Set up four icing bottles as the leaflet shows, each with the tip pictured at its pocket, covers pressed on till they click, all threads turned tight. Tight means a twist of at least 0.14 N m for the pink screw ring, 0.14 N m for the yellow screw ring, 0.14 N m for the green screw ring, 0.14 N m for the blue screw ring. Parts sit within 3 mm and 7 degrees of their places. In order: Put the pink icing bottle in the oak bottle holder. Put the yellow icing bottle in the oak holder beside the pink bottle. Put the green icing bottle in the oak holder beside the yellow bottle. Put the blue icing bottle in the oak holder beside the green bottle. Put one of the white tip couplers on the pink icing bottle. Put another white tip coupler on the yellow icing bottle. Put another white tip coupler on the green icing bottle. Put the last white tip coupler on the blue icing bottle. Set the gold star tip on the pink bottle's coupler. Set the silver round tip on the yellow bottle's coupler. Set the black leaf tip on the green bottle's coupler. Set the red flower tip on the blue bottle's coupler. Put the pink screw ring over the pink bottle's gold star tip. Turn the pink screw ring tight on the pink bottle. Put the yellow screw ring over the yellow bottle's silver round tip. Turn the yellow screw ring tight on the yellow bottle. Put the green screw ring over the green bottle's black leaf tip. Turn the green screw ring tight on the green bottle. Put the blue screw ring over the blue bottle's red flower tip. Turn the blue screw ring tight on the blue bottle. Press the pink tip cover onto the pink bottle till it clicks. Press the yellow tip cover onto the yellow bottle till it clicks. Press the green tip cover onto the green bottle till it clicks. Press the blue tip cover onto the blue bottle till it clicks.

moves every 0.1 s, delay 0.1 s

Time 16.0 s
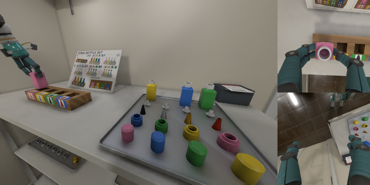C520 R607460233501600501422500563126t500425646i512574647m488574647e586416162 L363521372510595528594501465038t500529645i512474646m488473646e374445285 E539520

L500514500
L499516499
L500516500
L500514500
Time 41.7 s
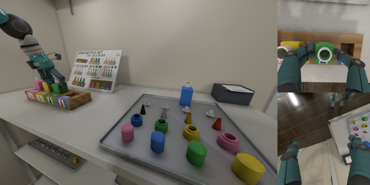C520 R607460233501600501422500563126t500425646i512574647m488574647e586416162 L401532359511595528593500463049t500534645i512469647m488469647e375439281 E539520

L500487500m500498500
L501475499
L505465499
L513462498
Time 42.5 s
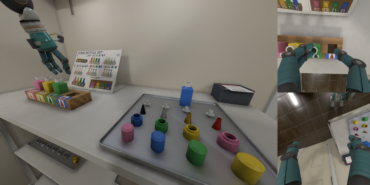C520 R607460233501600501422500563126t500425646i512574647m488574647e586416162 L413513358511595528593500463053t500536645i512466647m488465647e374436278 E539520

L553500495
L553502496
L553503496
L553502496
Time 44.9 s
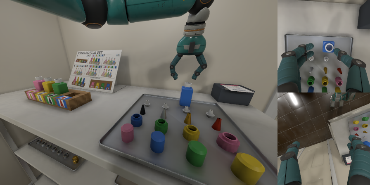C520 R607460233501600501422500563126t500425646i512574647m488574647e586416162 L549519348511595529593500464053t500536645i512466647m488465647e468469327 E539520

L504503500
L502503500
hold
hold
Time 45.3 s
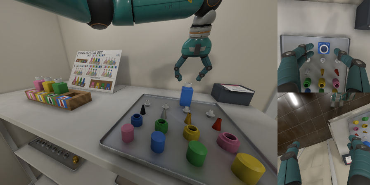C520 R607460233501600501422500563126t500425646i512574647m488574647e586416162 L552520347511595529593500464053t500536645i512466647m488465647e471469326 E539520

hold
L499508500
L500517500
L500525500
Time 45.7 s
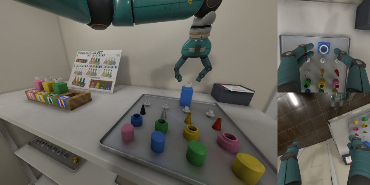C520 R607460233501600501422500563126t500425646i512574647m488574647e586416162 L552522347512595529593500464053t500536645i512466647m488465647e471470326 E539520

L500527500
L500524500
L500517500t500496500i500504500m500504500
L500509500t500495500i500505500m500505500
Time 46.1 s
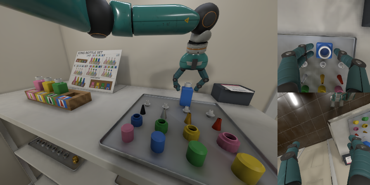C520 R607460233501600501422500563126t500425646i512574647m488574647e586416162 L552532347511595529593500463053t500536645i512466647m488465647e471475326 E539520

Lt500495500m500505500
Lt500495500i500505500m500505500
Lt500498500i500505500m500505500
Lt500501500i500505500m500505500
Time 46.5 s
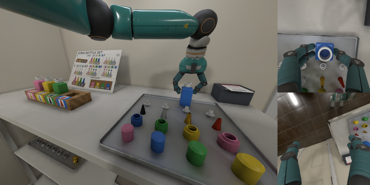C520 R607460233501600501422500563126t500425646i512574647m488574647e586416162 L552535347512595529593500463044t500531645i512470647m488470647e471477325 E539520

L500500500i500501500m500501500
Lt500493499i500504499m500504499
Lt500485497i500507498m500507498
L500498500t500481495i500512497m500512497
L497489500t500483495i500513496m500513496
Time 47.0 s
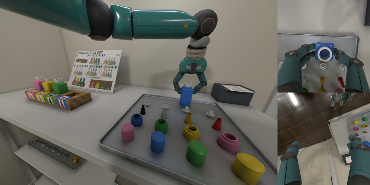C520 R607460233501600501422500563126t500425646i512574647m488574647e586416162 L552535347512595529593500463039t500529645i512473647m488473647e471477325 E539520

L492479500t500483495i500514496m500514496
L478474501
L463475501
L453481502
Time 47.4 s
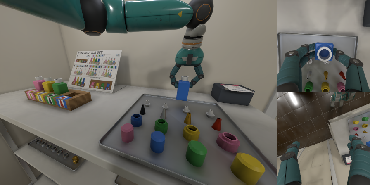C520 R607460233501600501422500563126t500425646i512574647m488574647e586416162 L545526348512595529593500463038t500529645i512473646m488473646e466473327 E539520

L449488502
L448493502
L448496501e449490501
L448497501e449489497
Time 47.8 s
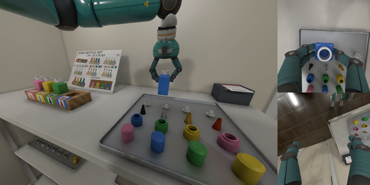C520 R607460233501600501422500563126t500425646i512574647m488574647e586416162 L523521348512595529593499463038t500529645i512473646m488473646e445469331 E539520

L448497502e449489493
L448497502
L448498501
L448498502
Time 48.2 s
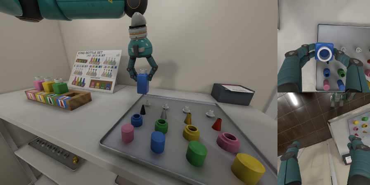C520 R607460233501600501422500563126t500425646i512574647m488574647e586416162 L501520349512595529593499463038t500529645i512473646m488473646e422464328 E539520

L448497502
L449497502
L448497501
L448497501
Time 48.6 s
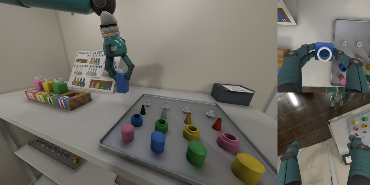C520 R607460233501600501422500563126t500425646i512574647m488574647e586416162 L478519350512595529593499463038t500529645i512473646m488473646e401457318 E539520

L449497502
L449497502
L448497502
L448497501
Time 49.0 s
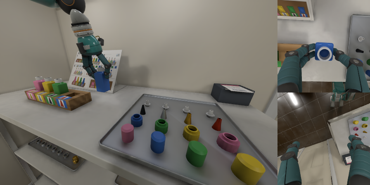C520 R607460233501600501422500563126t500425646i512574647m488574647e586416162 L455518351512595529593499463038t500529645i512473646m488473646e385446302 E539520

L449498501e483482462
L449498502
L451499502
L458501502
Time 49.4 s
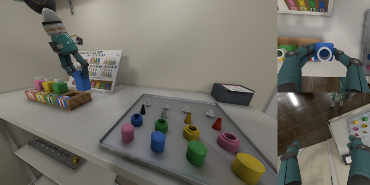C520 R607460233501600501422500563126t500425646i512574647m488574647e586416162 L433517351512595528593499464038t500529645i512473646m488473646e377437285 E539520

L468502501
L479503501
L488503501
L495502500
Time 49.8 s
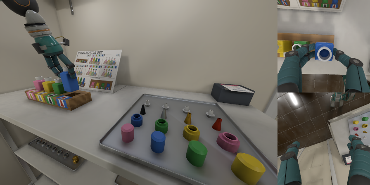C520 R607460233501600501422500563126t500425646i512574647m488574647e586416162 L420519352512595528593499463038t500529645i512473646m488473646e375434277 E539520

L498501500
hold
L500501500
hold
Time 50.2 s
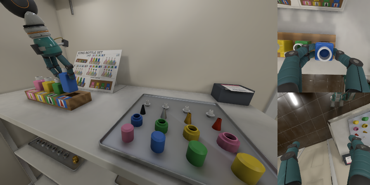C520 R607460233501600501422500563126t500425646i512574647m488574647e586416162 L419519352512595528593500464038t500529645i512473646m488473646e375434277 E539520

hold
hold
L502503500501499500500
L503508499501498500500
L502511499
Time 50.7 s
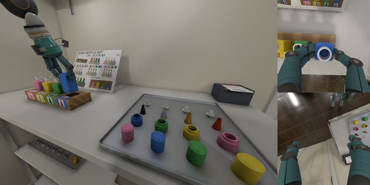C520 R607460233501600501422500563126t500425646i512574647m488574647e586416162 L419520352511595529593500464038t500529645i512473646m488473646e375434277 E539520

L501511500
L501513500
L500516500
L500516500
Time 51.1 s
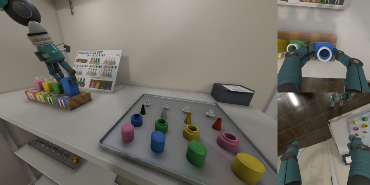C520 R607460233501600501422500563126t500425646i512574647m488574647e586416162 L420526352511595529594500465038t500529645i512473646m488473646e376435280 E539520

L500514500
L500510500
L500507500
hold
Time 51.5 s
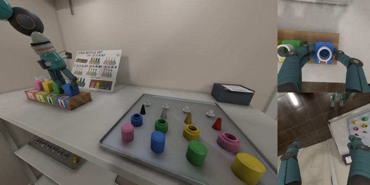C520 R607460233501600501422500563126t500425646i512574647m488574647e586416162 L420532352511595529594500465038t500529645i512473646m488473646e377436283 E539520

L500501499
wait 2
Lt500491498i500507499m500507499
L500500500t500499500i500501500m500501500
L500499500t500502500i500499500m500499500
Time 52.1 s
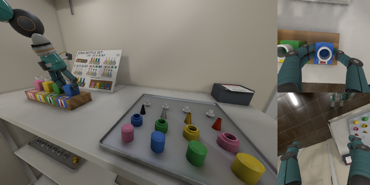C520 R607460233501600501422500563126t500425646i512574647m488574647e586416162 L420532352511595529594500465039t500529645i512473647m488473646e377436283 E539520

Lt500503500i500497500m500497500
Lt500503500i500496500m500496500
Lt500505500i500494500m500494500
hold
hold
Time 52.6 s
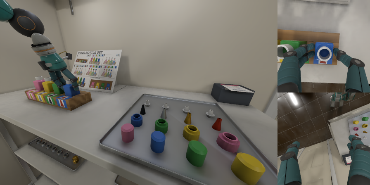C520 R607460233501600501422500563126t500425646i512574647m488574647e586416162 L420532352511595529594500465049t500534646i512468647m488468647e377436283 E539520

L500489500
L501476500e496498489
L504467499499500500500e495498487
L510465498t500496500i500504500m500504500e497498491
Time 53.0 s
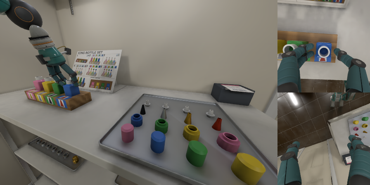C520 R607460233501600501422500563126t500425646i512574647m488574647e586416162 L420525352511595529594500465053t500536646i512466647m488466647e376435281 E539520

L526474497497500501500t500488500i500512500m500512500
L541486496496500502500t500488500i500512500m500512500
L550499496495500502500t500488500i500512500m500512500
L552506496495500502500t500498500i500502500m500501500
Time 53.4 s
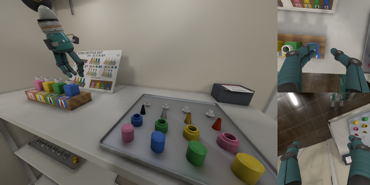C520 R607460233501600501422500563126t500425646i512574647m488574647e586416162 L434516350509596525594500465033t500526646i512476647m488475647e377436283 E539520

L552510496495500502500t500493498i500505499m500505499
L551512496495500502500t500495500i500505500m500505500
L552513496495501502500t500493498i500505499m500506499
L552513496495501501500t500499500i500502500m500502500
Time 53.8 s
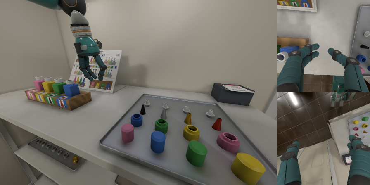C520 R607460233501600501422500563126t500425646i512574647m488574647e586416162 L456521348506598517594500465021t500519645i512481646m488481646e385447302 E539520

L552513496495500501500t500497499i500503499m500503499e538529538
L552513496495500502500t500492498i500507498m500506498e544526535
L552513495495500502500t500499500i500501500m500501500
L551514495495500502500t500495499i500505499m500505499
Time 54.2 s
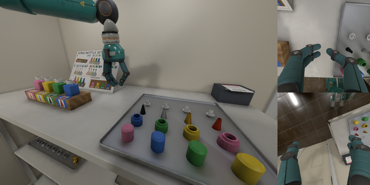C520 R607460233501600501422500563126t500425646i512574647m488574647e586416162 L479527346504599510594500465011t500514644i512486645m488485645e402460320 E539520

L551514496495501502500t500505502i500497501m500498501
L549514496496501501500m500498501
L541514496496500501500
L531513497497500501500i500498501
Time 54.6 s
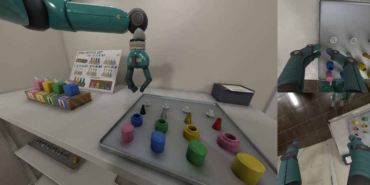C520 R607460233501600501422500563126t500425646i512574647m488574647e586416162 L501533344501600502593500464014t500516645i512485646m488485646e424470329 E539520

L520509499
L510506499
L504504500
L501503500
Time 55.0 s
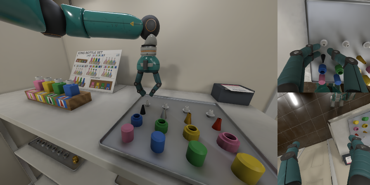C520 R607460233501600501422500563126t500425646i512574647m488574647e586416162 L508536343500600500593500464017t500517645i512483647m488484646e434474331 E539520

L500502500
hold
L500500500
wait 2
L500508500
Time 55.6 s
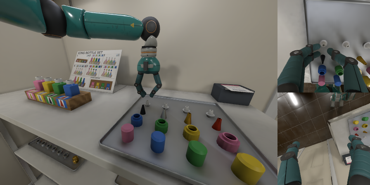C520 R607460233501600501422500563126t500425646i512574647m488574647e586416162 L508537343500600501593500464017t500517645i512483647m488484646e435474331 E539520

L500517499
L500520499499500500500
L500516500
L501509500
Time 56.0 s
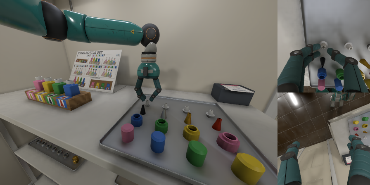C520 R607460233501600501422500563126t500425646i512574647m488574647e586416162 L508543343500600500593500464017t500517645i512483647m488484646e435477331 E539520

hold
hold
Lt500496500i500504500m500503500
Li500505500m500504500
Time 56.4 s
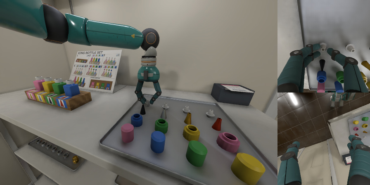C520 R607460233501600501422500563126t500425646i512574647m488574647e586416162 L509545343500600500593500464017t500517645i512483647m488484646e435478331 E539520

Lt500495500i500505500m500504500
Lt500495500i500505500m500504500
Lt500496500i500505500m500504500
Lt500498500i500502500m500504500
